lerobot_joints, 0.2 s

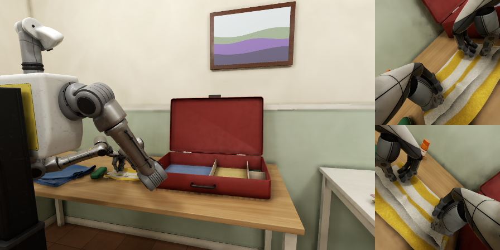R joints 21 24 -45 107 8 -74 42, 584 -101 37, 0 0 -100, 97 25 0, 12, tips 16 36 134, 25 65 135, 6 65 135, -11 66 131. L joints 20 16 -44 104 3 -76 39, 584 61 36, 0 0 -100, -97 24 0, 8, tips 17 -39 133, 24 -63 134, 7 -64 135, -12 -66 131. Torso joints 815. Base. Camera -506 -756 509, 95 29 -14, 29 -96 -2
{"right_j1.pos": 20.6, "right_j2.pos": 24.0, "right_j3.pos": -45.2, "right_j4.pos": 106.7, "right_j5.pos": 7.7, "right_j6.pos": -73.6, "right_j7.pos": 42.0, "right_grip.pos": 12, "right_thumb_x.pos": 16.2, "right_thumb_y.pos": 36.2, "right_thumb_z.pos": 133.7, "right_index_x.pos": 25.0, "right_index_y.pos": 64.6, "right_index_z.pos": 135.2, "right_middle_x.pos": 6.5, "right_middle_y.pos": 65.2, "right_middle_z.pos": 135.1, "right_ring_x.pos": -11.5, "right_ring_y.pos": 65.8, "right_ring_z.pos": 131.4, "left_j1.pos": 20.0, "left_j2.pos": 16.3, "left_j3.pos": -43.7, "left_j4.pos": 103.7, "left_j5.pos": 2.9, "left_j6.pos": -75.7, "left_j7.pos": 39.2, "left_grip.pos": 8, "left_thumb_x.pos": 16.8, "left_thumb_y.pos": -39.3, "left_thumb_z.pos": 132.8, "left_index_x.pos": 24.5, "left_index_y.pos": -63.0, "left_index_z.pos": 134.1, "left_middle_x.pos": 6.8, "left_middle_y.pos": -63.6, "left_middle_z.pos": 134.6, "left_ring_x.pos": -11.6, "left_ring_y.pos": -65.8, "left_ring_z.pos": 131.4, "t1.pos": 815.0, "forward.pos": 0.0, "left.pos": 0.0, "turn_left.pos": 0.0}

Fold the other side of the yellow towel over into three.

{"right_j1.pos": 20.4, "right_j2.pos": 23.8, "right_j3.pos": -45.7, "right_j4.pos": 105.0, "right_j5.pos": 6.8, "right_j6.pos": -71.5, "right_j7.pos": 42.2, "right_grip.pos": 12, "right_thumb_x.pos": 16.4, "right_thumb_y.pos": 35.4, "right_thumb_z.pos": 134.0, "right_index_x.pos": 24.9, "right_index_y.pos": 65.2, "right_index_z.pos": 135.6, "right_middle_x.pos": 6.5, "right_middle_y.pos": 65.5, "right_middle_z.pos": 135.5, "right_ring_x.pos": -11.5, "right_ring_y.pos": 65.7, "right_ring_z.pos": 131.4, "left_j1.pos": 19.7, "left_j2.pos": 16.2, "left_j3.pos": -43.8, "left_j4.pos": 102.1, "left_j5.pos": 2.3, "left_j6.pos": -73.7, "left_j7.pos": 39.2, "left_grip.pos": 7, "left_thumb_x.pos": 16.1, "left_thumb_y.pos": -38.9, "left_thumb_z.pos": 133.6, "left_index_x.pos": 24.6, "left_index_y.pos": -64.1, "left_index_z.pos": 135.3, "left_middle_x.pos": 6.3, "left_middle_y.pos": -64.5, "left_middle_z.pos": 134.9, "left_ring_x.pos": -11.6, "left_ring_y.pos": -65.7, "left_ring_z.pos": 131.4, "t1.pos": 814.6, "forward.pos": 0.0, "left.pos": -0.2, "turn_left.pos": 0.0}
